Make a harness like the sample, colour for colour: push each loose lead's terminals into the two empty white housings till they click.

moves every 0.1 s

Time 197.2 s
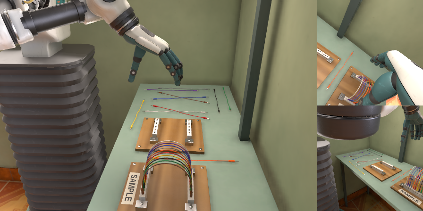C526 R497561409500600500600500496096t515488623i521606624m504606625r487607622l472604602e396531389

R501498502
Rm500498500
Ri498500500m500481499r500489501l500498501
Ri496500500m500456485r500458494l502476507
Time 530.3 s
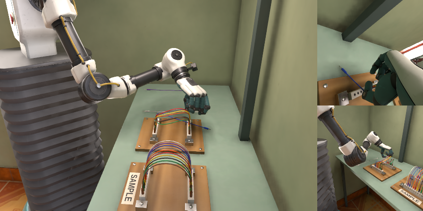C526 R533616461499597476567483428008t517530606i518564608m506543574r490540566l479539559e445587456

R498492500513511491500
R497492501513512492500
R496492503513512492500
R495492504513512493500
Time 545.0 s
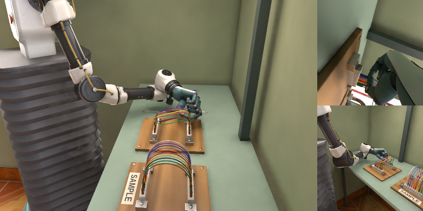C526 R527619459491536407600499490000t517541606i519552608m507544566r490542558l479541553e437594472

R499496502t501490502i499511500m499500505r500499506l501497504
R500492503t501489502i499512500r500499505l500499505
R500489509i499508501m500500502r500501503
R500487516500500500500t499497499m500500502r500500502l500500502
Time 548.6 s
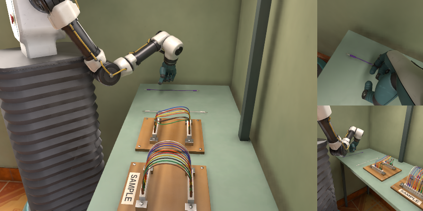C526 R500622552470593480511524597008t518530606i518563608m506543574r490540566l479539559e445589505

R484489526514488504500
R486492524513489504500
R488500520511491503500
R490507515509493502500
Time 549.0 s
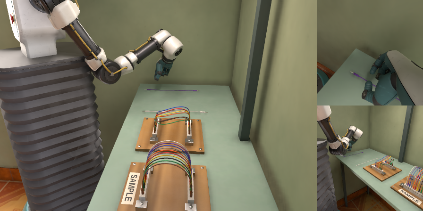C526 R494620562467594492494506600008t518530606i518563608m506543574r490540566l479539559e446588507

R493512509506496501500
R495514504503498501500
R497509502
hold
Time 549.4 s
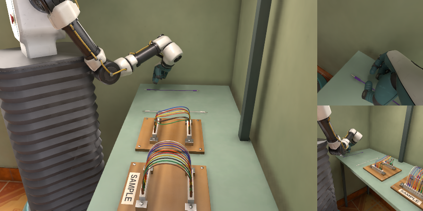C526 R492625565465594496490500599008t518530606i518563608m506543574r490540566l479539559e445588507

hold
hold
R493506501
R487514501
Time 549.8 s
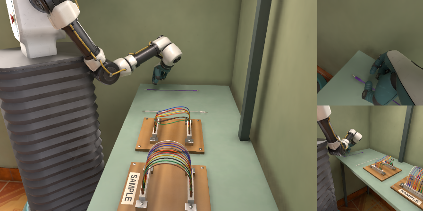C526 R491627565465594496490500599008t518530606i518563608m506543574r490540566l479539559e444589507

R483519502
R484518502500500499500
R488516502
R492513501
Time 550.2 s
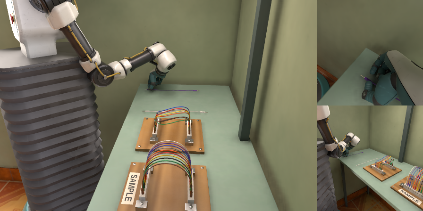C526 R486634566466594496490500599008t518530606i518563608m506543574r490540566l479539559e438591507

R497509500
R498505500
R499502500
hold
R499502500500500500500i499501500
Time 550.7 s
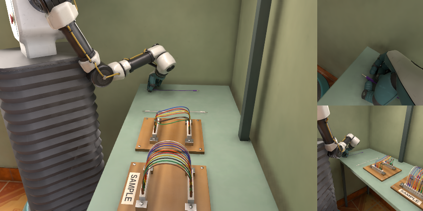C526 R486636566466594497490500599008t518530606i518563607m506543574r490540566l479539559e438591507

Rt499500500
hold
Rt499505501i500496501
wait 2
Ri500495500
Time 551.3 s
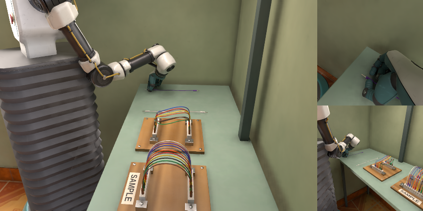C526 R486636566466594497490500600002t518534606i518560608m506543574r490540566l479539559e438591507

hold
Rt499497500i500495500
Ri500495500
hold
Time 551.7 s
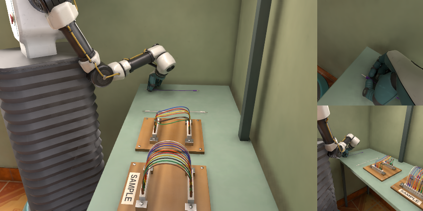C526 R486636566466594497490500600000t518534606i519555607m506543574r490540566l479539559e438591507

hold
Rt500508497i501493496m500500499r500500499l500501499
Rt501518491i503486490m500500497r500500497l501500498
Rt503523486i505481485m500500497l501500497
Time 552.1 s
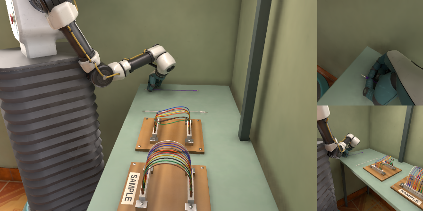C526 R486636566466594497490500600000t518536605i519552606m506543572r490540564l479539558e438591507

R498499500m500500497r500500497l501500497
R498496500t503522486i505480485m500500497r500500497
R498492500i505480484m500500497r500500497l500500498
R499487500t502519488i504483487m500500497r500500497l500500498
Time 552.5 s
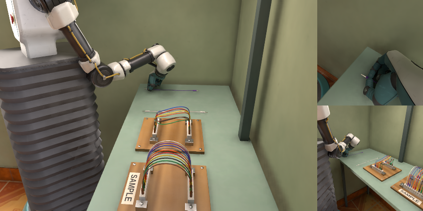C526 R485635566466594496490500600000t519537606i519552607m506543568r491540561l479539555e437591507

R499488500t501515491i503486490m500500497l500501498
R499493500t500510494i502490493m500500497r500501497l500501498
Rm500500497l500501498
Rl500501498
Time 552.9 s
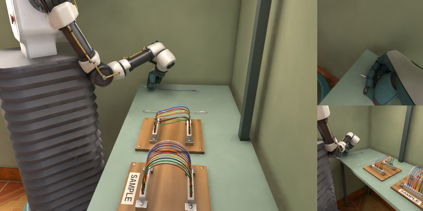C526 R485632566466594497490500600000t518537606i520552608m506543565r491541557l479540552e438591507

Rm500501498r499501499
R500496500
R502486501500501498500
R505475502501502495500m500501500r500502499l500501500
